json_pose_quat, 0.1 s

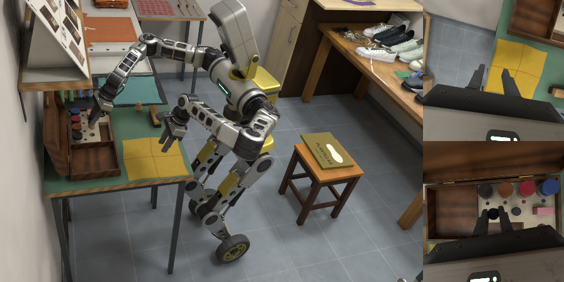R 610 -196 910, 50 -1 -87, -1 -100 0, 22. L 420 121 985, 37 -6 -93, -17 -99 0, 38. Base. Camera 885 1103 1965, -43 -63 -65, -88 46 14
{"right": {"position": [0.610, -0.196, 0.910], "rotation": [0.002, 0.966, -0.004, 0.258], "gripper": 0.022}, "left": {"position": [0.420, 0.121, 0.985], "rotation": [0.014, 0.978, -0.083, 0.190], "gripper": 0.038}, "base": [0.000, 0.000, 0.000]}

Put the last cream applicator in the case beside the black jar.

{"right": {"position": [0.613, -0.196, 0.883], "rotation": [0.002, 0.966, -0.004, 0.260], "gripper": 0.018}}
